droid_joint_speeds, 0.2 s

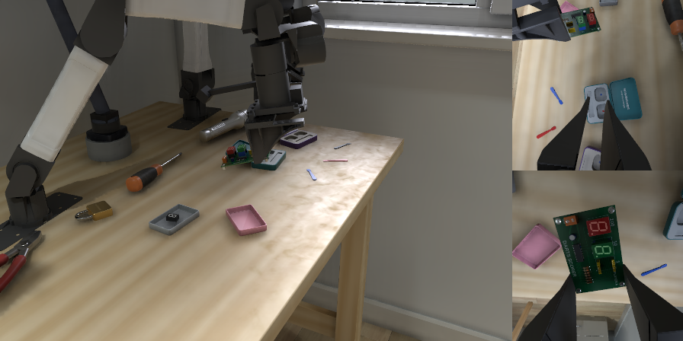R joints 33 36 63 73 93 18, 409 -70 93, 14 3 -99, -24 97 0, 59. L joints 13 1 112 51 55 88, 344 97 147, 9 -61 -79, -92 25 -30, 20. Camera 733 -842 441, -36 83 -42, 92 39 -2

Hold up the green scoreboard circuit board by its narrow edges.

[0.16, 0.27, -0.48, 0.15, -0.02, 0.83, 0.35, 0.15, -0.09, 0.22, -0.29, -0.17, 0.58, 0.73]
